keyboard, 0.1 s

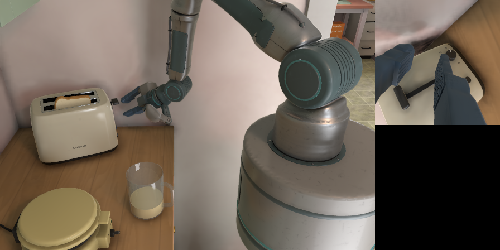R -215 636 1112, -75 57 35, 26 73 -63, 33. Camera 740, 0 53 85, 100 0 0

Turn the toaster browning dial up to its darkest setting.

> a4 f14 i4 l1
